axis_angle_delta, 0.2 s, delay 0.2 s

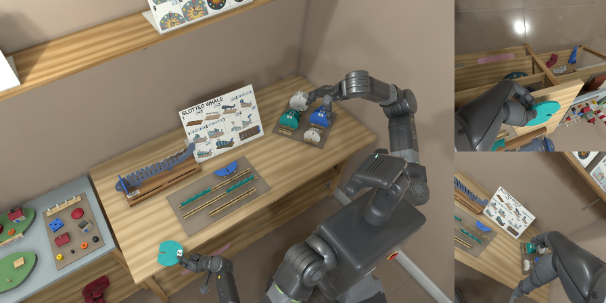R 407 -156 517, 0 0 -100, 100 0 0, 96, tips 15 -12 123, 21 106 124, 4 106 125, -13 107 122, -28 104 102. L 382 523 39, 83 56 0, 0 0 100, 1, tips 15 -38 125, 24 -55 125, 5 -54 126, -10 -43 56, -22 -41 51. Base. Camera -146 543 1360, 54 -29 -79, -52 -85 -4

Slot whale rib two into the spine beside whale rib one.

right position: 0.0 0.0 0.0
left position: 2.5 -1.7 4.4; rotation: -0.69 0.61 0.39 11.4; gripper: 0.0; thumb: 0.1 -1.6 -0.6; index: -0.2 0.7 -0.3; middle: 0.0 0.9 -0.5; ring: 0.0 0.0 0.0; little: 0.0 0.0 0.0
base: 0.0 0.0 0.0
